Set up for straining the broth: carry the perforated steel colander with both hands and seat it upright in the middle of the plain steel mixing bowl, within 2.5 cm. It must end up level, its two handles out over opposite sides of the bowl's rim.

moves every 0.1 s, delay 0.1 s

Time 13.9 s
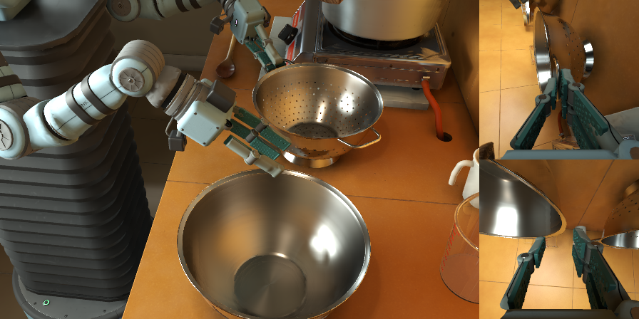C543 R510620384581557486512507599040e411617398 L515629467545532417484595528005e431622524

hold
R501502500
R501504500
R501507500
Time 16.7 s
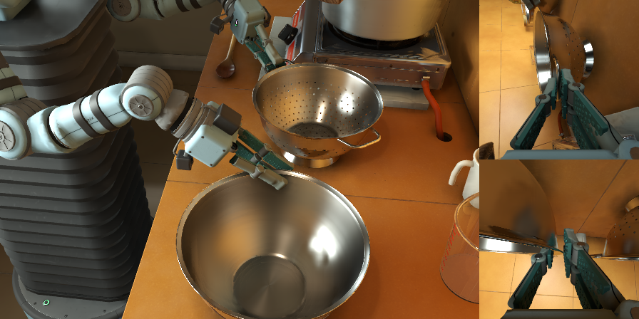C543 R512630384581557487512506599013e410620400 L515629467545532417484595528005e431622524

R498499503
R496499506
R493499511
R491499516
R489500521499499500500
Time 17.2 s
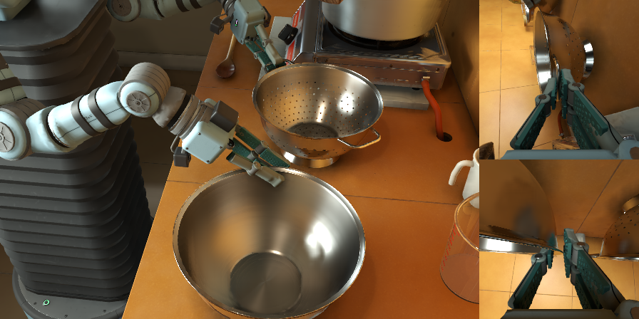C543 R510630386581557486513506599013e409621401 L515629467545532417484595528005e431622524

R486500525
R483499530
R482499532
R481499534
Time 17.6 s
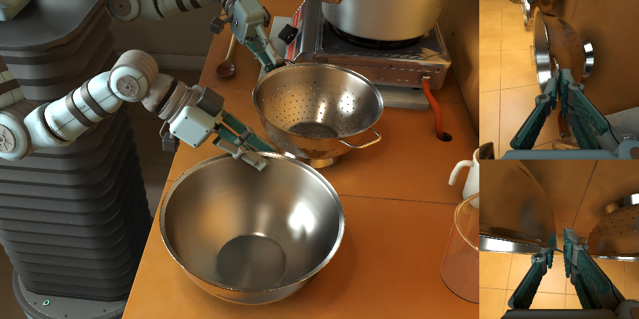C543 R504629396581557486513506599013e405626407 L515629467545532417484595529005e431622524

R481500534
R483500532
R485500528
R488500523
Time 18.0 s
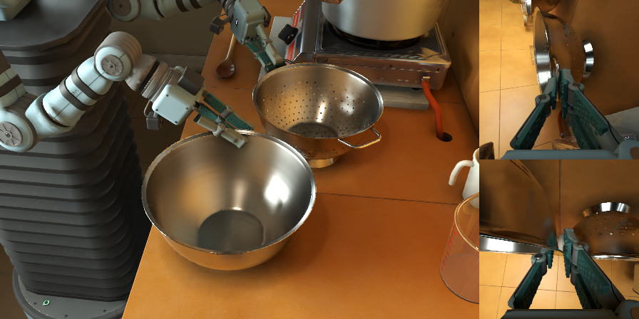C543 R496629409581557486513506599013e401631420 L515629467545532417484595528005e431622524

R490500518
R492500513
R495500509
R497500505
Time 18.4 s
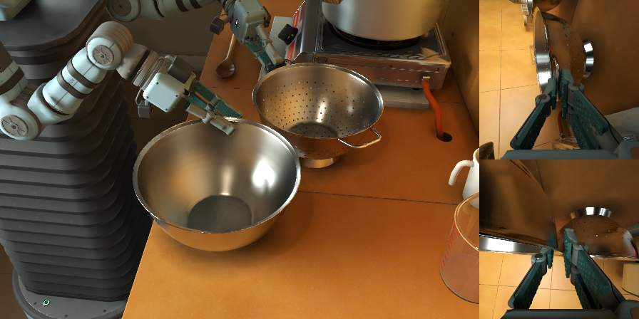C543 R491629417581557486513506599013e398634430 L515629467545532417484595528005e431622524

R500500502499499500527
L500500500
R500500500
hold
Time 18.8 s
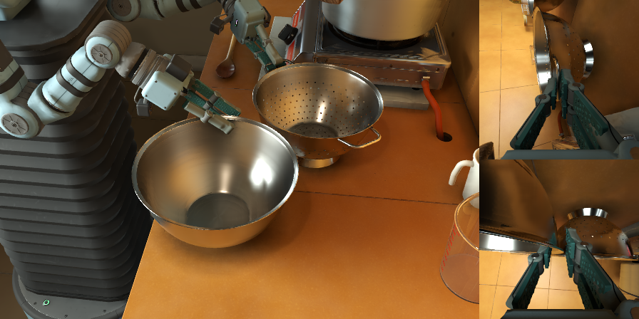C543 R491629418581557487512506599027e397634431 L515629467545532417484595528005e431622524

hold
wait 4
R500501501
hold
hold
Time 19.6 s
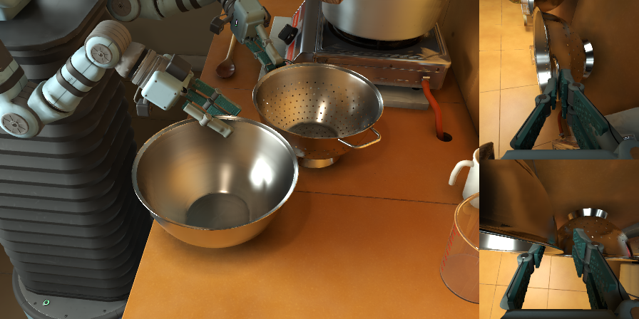C543 R491630418581557487512507599040e397634432 L515629467545533417484595529005e431622524

hold
R500495500
R502490499
R507483498501500500500
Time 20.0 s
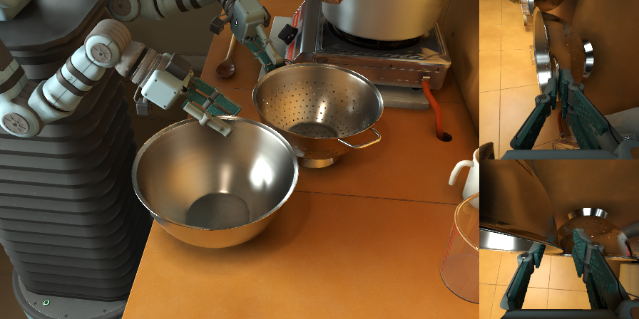C543 R491628418581557487512507599040e397634432 L515629467545533417484595529005e431622524

R515478496502500499496
R527474493504499499500
R538474490505497500494
R548479487506496502500
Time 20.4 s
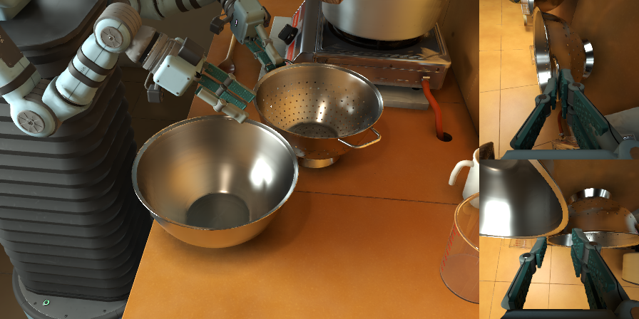C543 R499619416582557490511503599034e407630427 L515629467545532417484595528005e431622524

R553487484507495503497
R553496483508495505500
R549504483507495505500
R542509485505497504500
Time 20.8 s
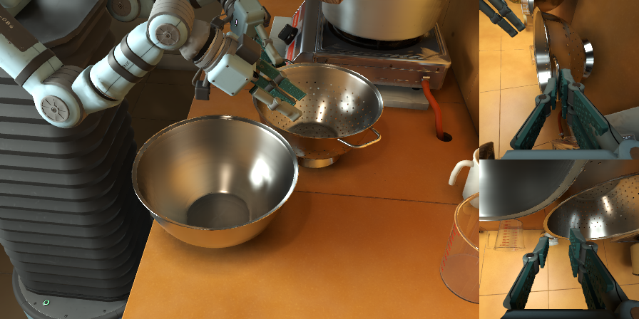C543 R521616410578563501504493600030e425616417 L515629467545533417484595529005e431622524

R533511487504498502500
R522509491502499501500
R513506494501500501500
R506503498500500500500
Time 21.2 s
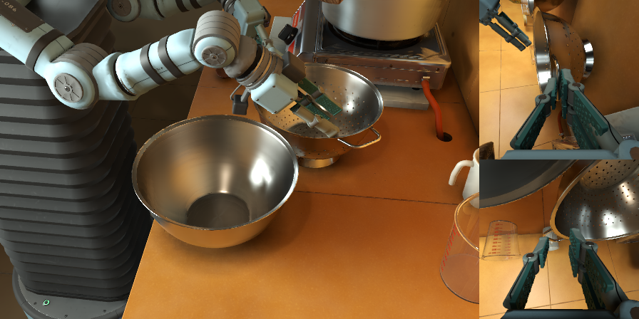C543 R533620405575566507501488599030e435604413 L515629467545532417484595528005e431622524

hold
hold
hold
R500503500
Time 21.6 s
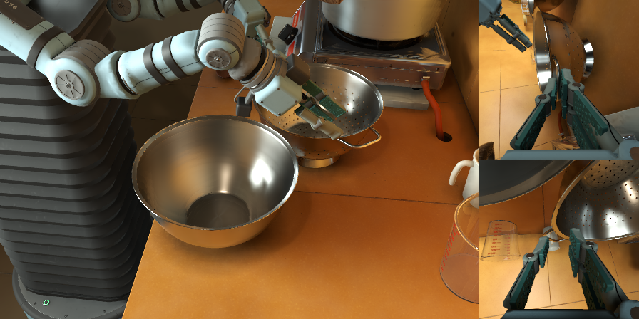C543 R534620405575566507501488599030e436602413 L515629467545532417484595529005e431622524

R500505500
R500508500
R500511500
R500513500
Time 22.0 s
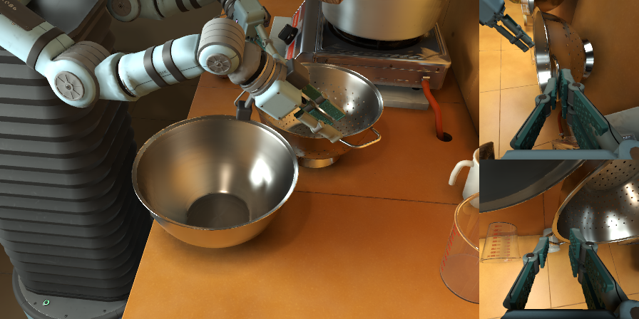C543 R535623405575566507501488599030e436603414 L515629467545532417484595528005e431622524

R500512500500499500500
R500509500
R500506500
R500503500
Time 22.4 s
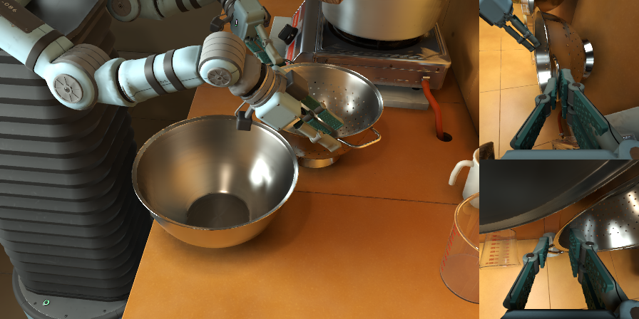C543 R535627405575566508500488599030e435604414 L515629467545532417484595528005e431622524

hold
hold
R500500500500500500470
hold
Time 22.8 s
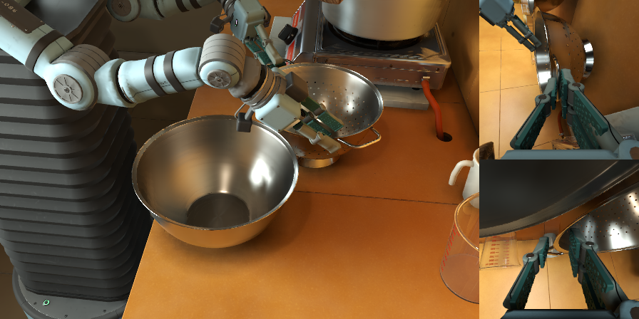C543 R535628405575566508500488599030e435605414 L515629467545532417484595528005e431622524

hold
hold
hold
hold
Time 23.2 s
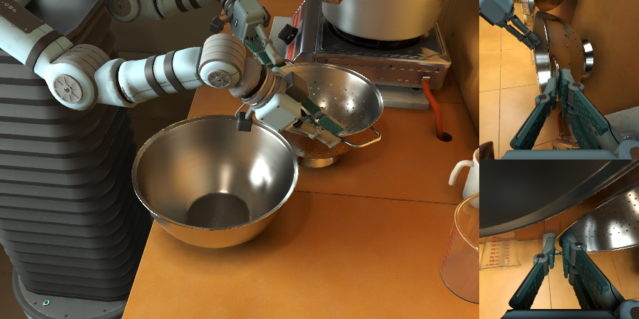C543 R535628405575566508501487599009e435604414 L515629467545532417484595528005e431622524

hold
hold
R499497500 L500496500
R499493500 L500493500
R499487500 L499486500
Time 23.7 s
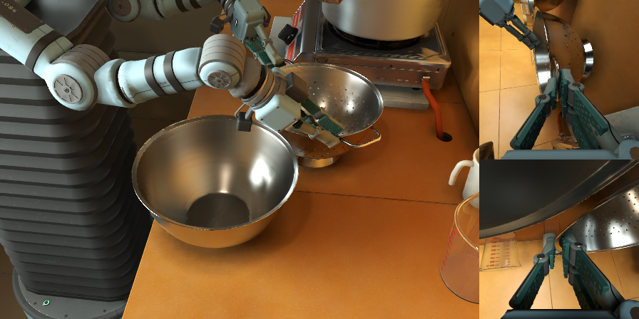C543 R535627405575566508501486599009e435604413 L515629467545533417484594529005e431622524

R498482500 L498481500
R497476501498498499500 L496474500
R496472501 L495469500
R495468500 L494465499
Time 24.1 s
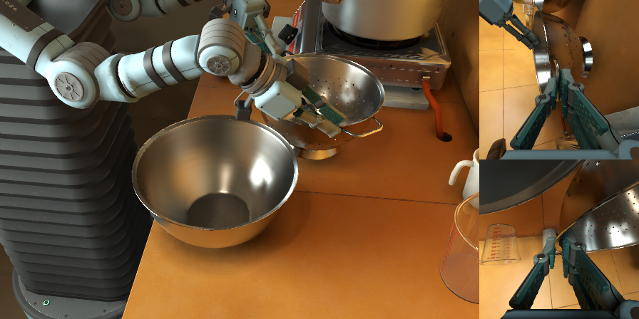C543 R534620405575566509501486599008e436603413 L515622467545533417483594529005e432621523

R494464498 L494462498
R493464496497499499500 L494462496
R492465493497500499500 L494463493499502499500
R490468489497501499500 L495465490499503499500
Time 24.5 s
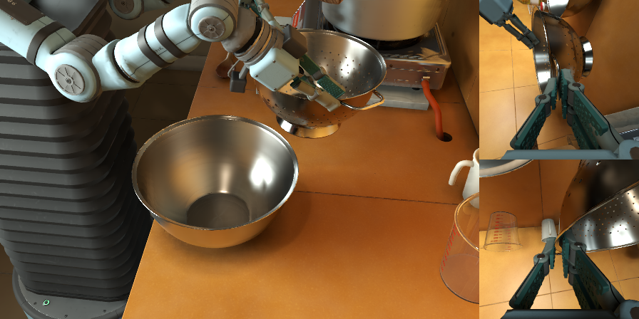C543 R532607405574566509501485599008e438598411 L512608466546534418483594529005e434619521

R488472486497502499500 L495469487499505499500
R486476482497503499500 L495473483499506499500
R484481479497504499500 L495478480500507499500
R481486475497506499500 L495483477500508500500
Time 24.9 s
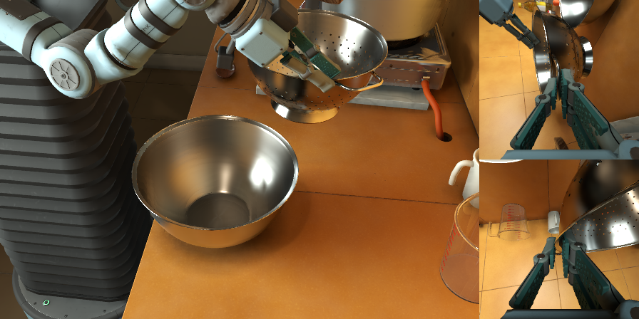C543 R527595399575566506506485599008e438594407 L510596461541533415484594529005e439613517

R478491475497507500500 L495489477499509500500
R476495475497507500500 L494492477499510499500
R474497475497508500500 L493495477499510499500
R472499476497508500500 L492497477499510499500
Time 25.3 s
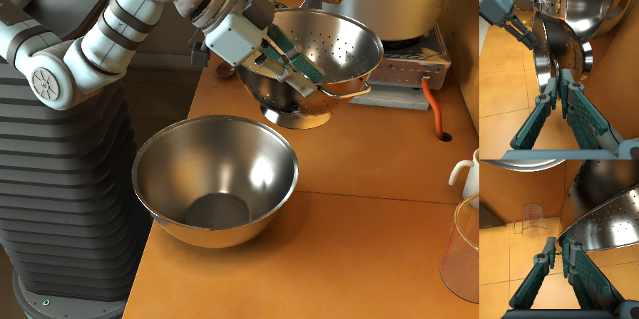C543 R518590388575566497517485598008e434595399 L509591452530533411487594531005e443607512

R470500476497508500500 L492498476499511499500
R470501476497509501500 L492499476500511499500
R470502477497509501500 L492500476500511500500
R470505480497508501500 L492502478500511500500
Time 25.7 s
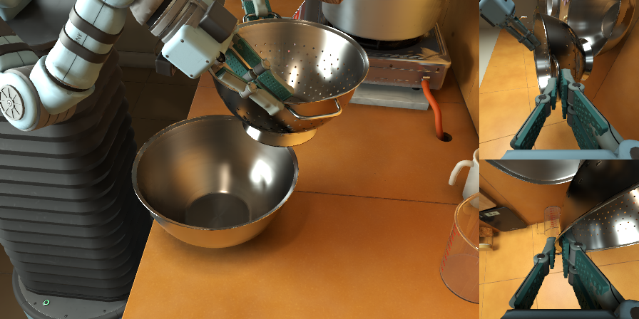C543 R506590377574566486530485594008e425598390 L506591442516533407492594532005e445601509

R470507482497508501500 L491504479500510499500
R470510485497508501500 L490507482500510499500
R469512487497508501500 L489510484500510499500
R468514491498508502500 L488512487500510500500
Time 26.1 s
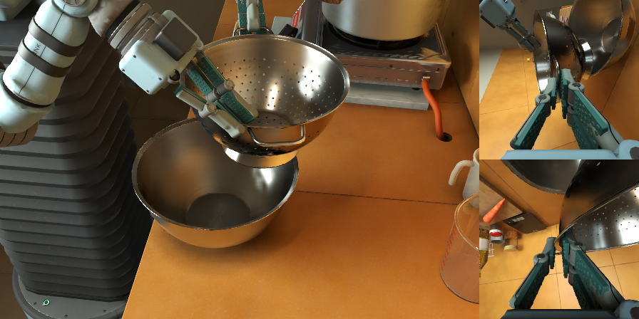C543 R494592369572565476543485589008e413599381 L503593433502533406497594533005e448594507

R467514495498508502500 L488512490500509500500
R469513498498507502500 L489511493500509499500
R471511501497507502500 L490510496500508499500
R475508502498505502500 L491507497500507499500
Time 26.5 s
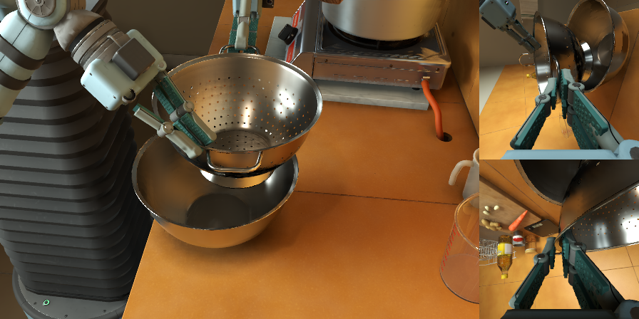C543 R482597366568565467554485583008e398598373 L498599428489533406501594533005e450590506

R480505503498504502500 L493503499500506499500
R485503503498503503500 L495501499500505499500
R489502502498502503500
R494501502 L499499500500502499500
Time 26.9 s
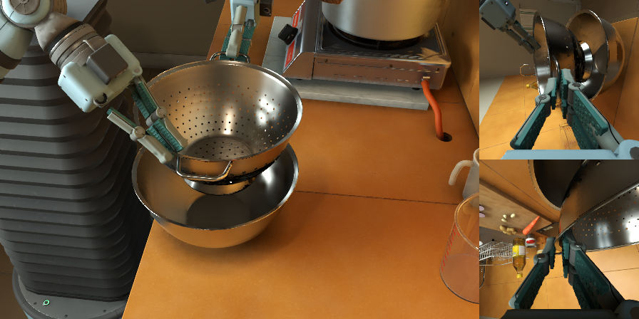C543 R474600366565565461561485578008e390595369 L495601427480533408504594533005e452585506

L500498501
hold
hold
hold
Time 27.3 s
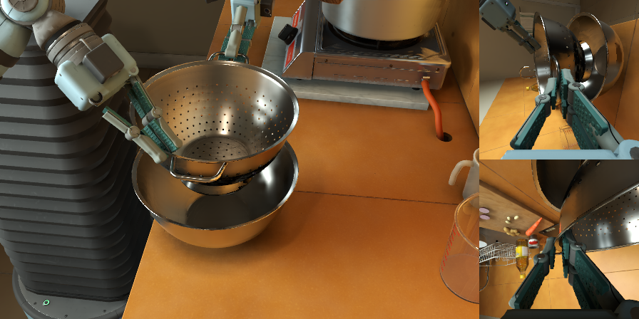C543 R472600367564566461562486577008e389595369 L495601427479534408504594533005e453583506

R498504500e500505500 L500503500e500505500
R498512500e500513500 L500511500e500513500
R498521500e501522501 L500519500e500522500
R499526500e500526501 L500525500e500525500
R499528500e498527501 L500528500e500524500
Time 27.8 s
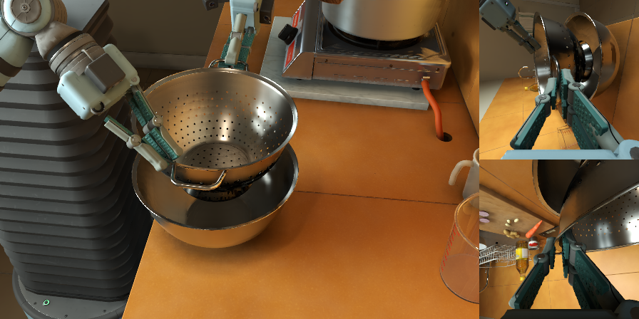C543 R472605367564566461562485577008e389599368 L495606427479534408504594533005e453587506

R498524500e500524501 L500523501e500522500
R498523501e500524501 L499522501e500522500
R498519501e501522501 L499518501e500521500
R498518500e502521501 L500517501e500520500
